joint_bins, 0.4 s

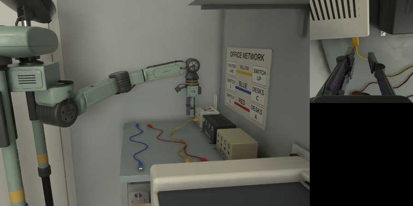R joints -55 99 83 58 -94 -100 2, 815 284 83, 0 1 -100, -10 -99 -1, 29. Torso joints 580. Base. Camera 471 -937 441, 12 96 -23, 99 -13 -2

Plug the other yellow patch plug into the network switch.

114 129 120 184 118 127 141 62 128 128 128 128
